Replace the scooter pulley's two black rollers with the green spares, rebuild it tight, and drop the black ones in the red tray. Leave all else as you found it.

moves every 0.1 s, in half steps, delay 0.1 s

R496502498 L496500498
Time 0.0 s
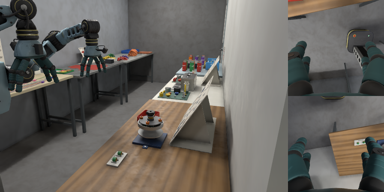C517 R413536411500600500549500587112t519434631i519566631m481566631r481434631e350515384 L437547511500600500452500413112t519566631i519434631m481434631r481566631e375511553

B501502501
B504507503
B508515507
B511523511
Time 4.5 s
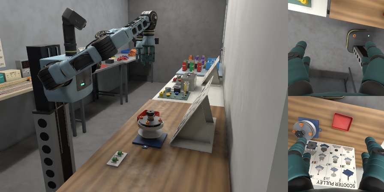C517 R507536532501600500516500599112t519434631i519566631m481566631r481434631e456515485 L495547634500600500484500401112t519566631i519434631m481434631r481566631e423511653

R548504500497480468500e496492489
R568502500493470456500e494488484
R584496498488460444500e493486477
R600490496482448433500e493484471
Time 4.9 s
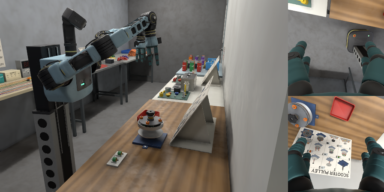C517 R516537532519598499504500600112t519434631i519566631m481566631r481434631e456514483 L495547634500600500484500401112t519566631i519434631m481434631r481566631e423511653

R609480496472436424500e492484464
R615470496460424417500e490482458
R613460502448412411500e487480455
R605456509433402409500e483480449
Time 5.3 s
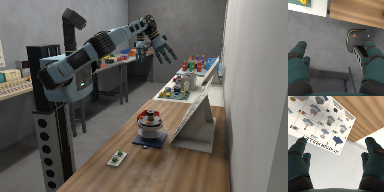C517 R535534531557582498472522594112t519434631i519566631m481566631r481434631e455512479 L495547634500600500484500401112t519566631i519434631m481434631r481566631e423511653

R587452521419392407500e480478447
R563448536402384404500e478476446
R530438557387376395500e474474445
R489426578374370385500e469472447
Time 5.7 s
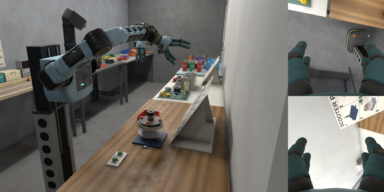C517 R551525536588545514454576545112t519434631i519566631m481566631r481434631e452509472 L495547634500600500484500401112t519566631i519434631m481434631r481566631e423511653

R441426599362366373500e465470450
R392448605354362365500e462470453
R350490591352360365500e462474448
R329534545359362370500e459484434
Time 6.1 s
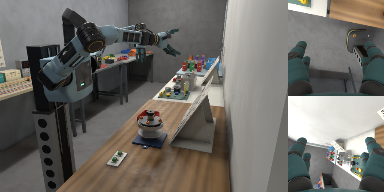C517 R542512552579512560519589458112t519434631i519566631m481566631r481434631e447504464 L495547634500600500484500401112t519566631i519434631m481434631r481566631e423511653

R335562468377372387500e459502410
R364574383398390413500e455524384
R397584312412414441500e449544368
R424604263416436463500e443560367
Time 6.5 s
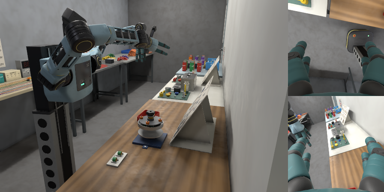C517 R516521548536528589589519458112t519434631i519566631m481566631r481434631e440503451 L495547634500600500484500401112t519566631i519434631m481434631r481566631e423511653

R440624235412456476500e435570375
R448638217408470490500e430574390
R447642210408484501500e428576407
R443636208410496510500e426574421
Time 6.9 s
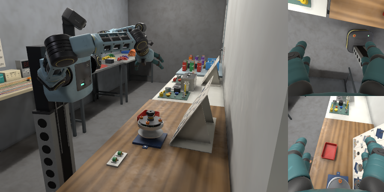C517 R506541506522563575597490479112t519434631i519566631m481566631r481434631e429513429 L495547634500600500484500401112t519566631i519434631m481434631r481566631e423511653

R436626216413506518500e424568436
R427610231418512523500e429564449
R419594254427518527500e433560459
R415576283435520528500
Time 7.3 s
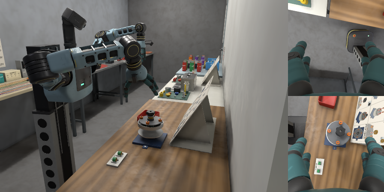C517 R496561460517590539598489482112t519434631i519566631m481566631r481434631e416526417 L495547634500600500484500401112t519566631i519434631m481434631r481566631e423511653

R413560315444522528500
R420546351453522527500
R431534384463520523500
R447524417472516518500
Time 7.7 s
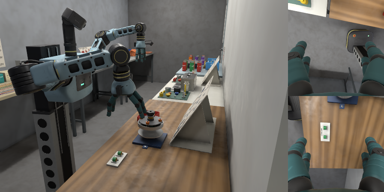C517 R482571430506599510596497473112t519434631i519566631m481566631r481434631e406534412 L495547634500600500484500401112t519566631i519434631m481434631r481566631e423511653

R464514449482510512500
R481508474
R491504490
hold
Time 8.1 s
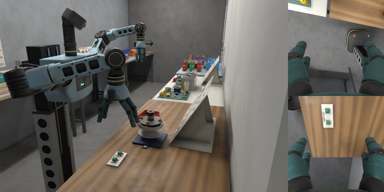C517 R477573421501600500595500468112t519434631i519566631m481566631r481434631e403537411 L495547634500600500484500401112t519566631i519434631m481434631r481566631e423511653

hold
hold
hold
hold
R497502501
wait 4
L499504502498502499500
L500508504493504497500
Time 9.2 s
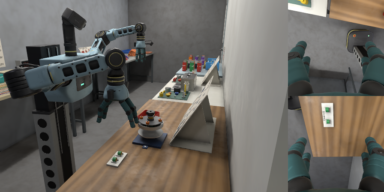C517 R476574421500600500595500468112t519434631i519566631m481566631r481434631e403537411 L495547634500600500484500401112t519566631i519434631m481434631r481566631e423511653

L500516509485508494500
L504524511478512490500e488546527
R497500501 L507532510472518485500e488562532
L513542501466526483500e494578534
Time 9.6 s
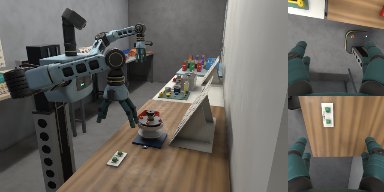C517 R476574421500600500595500468112t519434631i519566631m481566631r481434631e403537411 L495549635503600493481494402112t519566631i519434631m481434631r481566631e422515655

L517550486462534481500e504594535
L524558467460546482500e519606530
L527560444462556483500e543610521
L530558417463568484500e566606509
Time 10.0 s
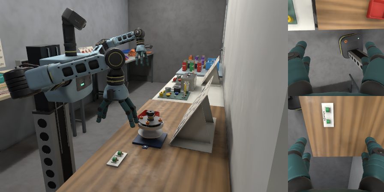C517 R476573421500600500595500468112t519434631i519566631m481566631r481434631e403537411 L498556633509596472463477410112t519566631i519434631m481434631r481566631e422529661

L532548389471580483500e584600493
Re499496502 L529532364477590479500e605580476
Re499496502 L527516346485598476500e616556461
L520496332495602472500e624524448
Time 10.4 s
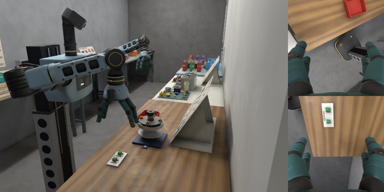C517 R476573421500600500595500468112t519434631i519566631m481566631r481434631e403537411 L503564617502588452428468439112t519566631i519434631m481434631r481566631e434546661

Re504506500 L510480329506604468500e626490433
Re503508499 L500468336515602465500e616462425
L489464353522598464500e600442422
L482462372531592465500e585420417
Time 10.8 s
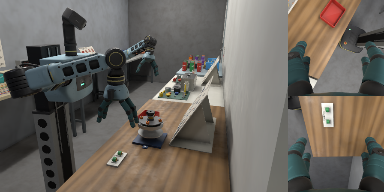C517 R476573421500600500595500468112t519434631i519566631m481566631r481434631e403537411 L506562590489589456402483490112t519566631i519434631m481434631r481566631e455548651

L479464394534582467500e563412421
L480466417537570471500e546410426
L482470437536556472500e529416434
L485474456532544477500e515424446
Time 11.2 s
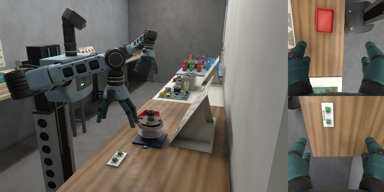C517 R476574421500600500595500468112t519434631i519566631m481566631r481434631e403538411 L503556571489597479407498537112t519566631i519434631m481434631r481566631e467535638

L489480471526534481500e505438459
L492486483519524487500e500454470
L495492491512514492500
hold
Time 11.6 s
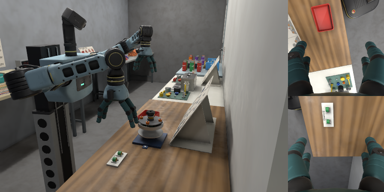C517 R476574421500600500595500468112t519434631i519566631m481566631r481434631e403538411 L502552565498600497418500557112t519566631i519434631m481434631r481566631e469524630

hold
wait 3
L497502503
L495502502
hold
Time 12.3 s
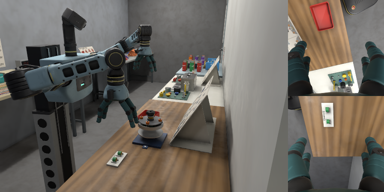C517 R476573421500600500595500468112t519434631i519566631m481566631r481434631e403538411 L501552565500600500419500559112t519566631i519434631m481434631r481566631e469522629

hold
L497502501
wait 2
B503498500
B512491500
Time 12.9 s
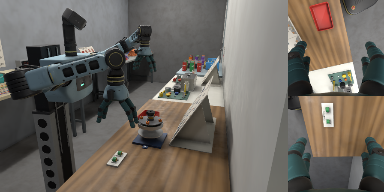C517 R476573421500600500595500468112t519434631i519566631m481566631r481434631e403538411 L501552565500600500419500559112t519566631i519434631m481434631r481566631e469522629

L500502500 B524481500
B533474499
B535473499
B528479499
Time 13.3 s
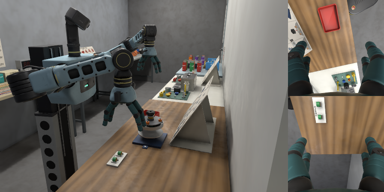C517 R485574411500600500595500467112t519434631i519566631m481566631r481434631e410538403 L510552555500600500419500559112t519566631i519434631m481434631r481566631e476522622

B515489500
hold
hold
hold
